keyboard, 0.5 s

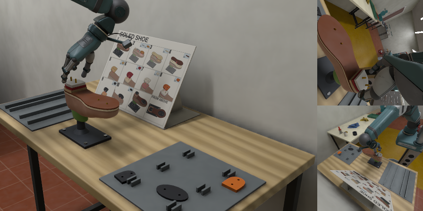R -256 335 1069, -35 90 26, -62 -2 -78, 39, tips 15 9 124, 15 84 126, 6 44 74. Base. Camera 1306, 0 37 93, 100 0 0

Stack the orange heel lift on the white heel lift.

> d41 r37 s9 i10 q5 l7
